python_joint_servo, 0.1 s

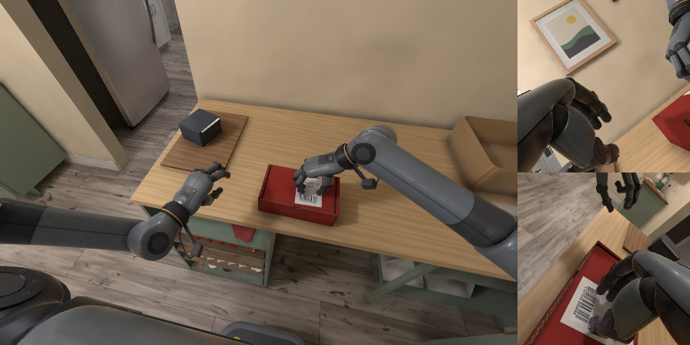R joints 42 49 -47 109 84 -65 -33, 518 -56 891, 0 0 -100, 6 100 0, 31, tips 17 23 124, 26 70 124, 6 71 124, -13 40 67. L joints 36 90 -92 125 -76 -59 146, 463 192 928, 75 -23 -62, -59 20 -78, 31, tips 16 -23 123, 26 -70 125, 6 -71 125, -13 -40 66. Torso joints 658. Base. Head 12 50. Camera 126 16 1409, 63 13 -77, 21 -98 0
right.servo_j([0.730, 0.854, -0.818, 1.899, 1.457, -1.139, -0.576])
right.gripper.move(0.031)
right.move_thumb(0.017, 0.023, 0.124)
right.move_index(0.026, 0.070, 0.124)
right.move_middle(0.006, 0.071, 0.124)
right.move_ring(-0.013, 0.040, 0.067)
left.servo_j([0.630, 1.562, -1.612, 2.174, -1.335, -1.027, 2.545])
left.gripper.move(0.031)
left.move_thumb(0.016, -0.023, 0.123)
left.move_index(0.026, -0.070, 0.125)
left.move_middle(0.006, -0.071, 0.125)
left.move_ring(-0.013, -0.040, 0.066)
torso.move(0.658)
base.move(0.000, 0.000, 0.000)
head.move(0.207, 0.873)

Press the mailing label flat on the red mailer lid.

right.servo_j([0.705, 0.865, -0.822, 1.915, 1.449, -1.126, -0.582])
right.move_index(0.026, 0.071, 0.125)
left.servo_j([0.631, 1.561, -1.612, 2.171, -1.334, -1.026, 2.547])
left.move_thumb(0.017, -0.023, 0.123)
